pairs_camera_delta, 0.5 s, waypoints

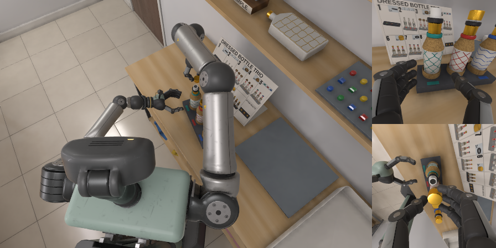R 50 -221 1041, 7 53 85, 95 -29 10, 27, tips 0 -22 145, 23 16 146, 0 24 147, -23 16 146. L -37 -123 1208, 96 -5 29, 18 89 -43, 71, tips 0 45 145, 23 -43 146, 0 -43 147, -23 -43 146. Base. Camera 1155, -3 -43 -90

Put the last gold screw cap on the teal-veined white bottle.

R: position x=-4 y=+11 z=+34 rotation rx=-2.4 ry=-0.6 rz=+0.3 grip=-16 thumb thumb_x=+0 thumb_y=+7 thumb_z=-2 index index_x=+0 index_y=-1 index_z=+0 middle middle_x=+0 middle_y=-9 middle_z=-2 ring ring_x=+0 ring_y=-1 ring_z=+0 | L: position x=+41 y=-10 z=+13 rotation rx=+0.0 ry=-0.1 rz=+0.0 grip=+1 thumb thumb_x=+0 thumb_y=+0 thumb_z=+0 index index_x=+0 index_y=+0 index_z=+0 middle middle_x=+0 middle_y=+0 middle_z=+0 ring ring_x=+0 ring_y=+0 ring_z=+0 | base forward=+0 left=+0 turn_left=+0.0
